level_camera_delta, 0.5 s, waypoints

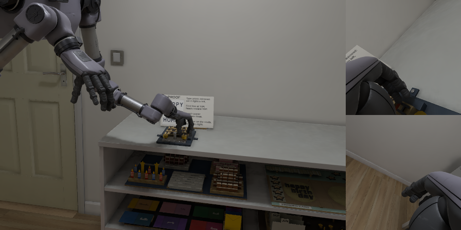R -204 213 893, 0 100 0, 90 0 -43, 96, tips 15 -12 123, 26 105 124, 5 106 125, -16 106 122, -40 102 103. L 81 512 1583, 18 97 18, -69 26 -67, 35, tips 10 -20 124, 23 -70 126, 5 -70 125, -11 -40 66, -27 -38 59. Base. Camera 558, 1 26 97, 100 -4 0

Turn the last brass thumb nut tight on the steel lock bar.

R501500500 L521500484500500500493t507494500i500500500m500500500r500499499l500500500 B500500500
